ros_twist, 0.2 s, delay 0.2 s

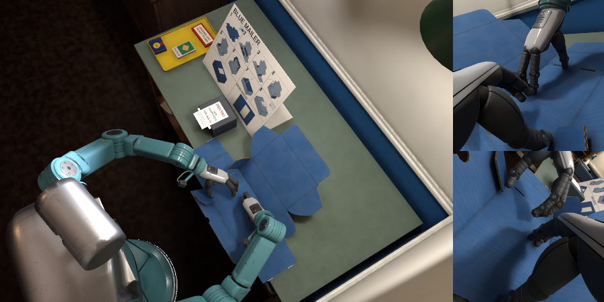R 591 -78 16, 3 3 -100, 10 99 3, 96, tips 15 -10 123, 21 103 125, 4 102 126. L 536 28 36, -4 -47 -88, -88 43 -19, 63, tips 16 -8 124, 21 -86 126, 4 -86 125. Base. Camera 339 -324 1407, 20 33 -92, 87 -49 1

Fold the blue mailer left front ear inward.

right_twist: {linear: {x: 0.000, y: 0.000, z: 0.000}, angular: {x: 0.00, y: 0.00, z: 0.00}}
right_gripper: {position: 0.083}
right_thumb: {thumb_x: 0.000, thumb_y: 0.000, thumb_z: 0.000}
right_index: {index_x: 0.000, index_y: 0.000, index_z: 0.000}
right_middle: {middle_x: 0.000, middle_y: 0.000, middle_z: 0.000}
left_twist: {linear: {x: 0.021, y: 0.117, z: 0.030}, angular: {x: 0.12, y: -0.47, z: 0.08}}
left_gripper: {position: 0.067}
left_thumb: {thumb_x: 0.000, thumb_y: 0.000, thumb_z: 0.000}
left_index: {index_x: 0.000, index_y: 0.000, index_z: 0.000}
left_middle: {middle_x: 0.000, middle_y: 0.000, middle_z: 0.000}
cmd_vel: {linear: {x: 0.000, y: 0.000}, angular: {z: 0.00}}
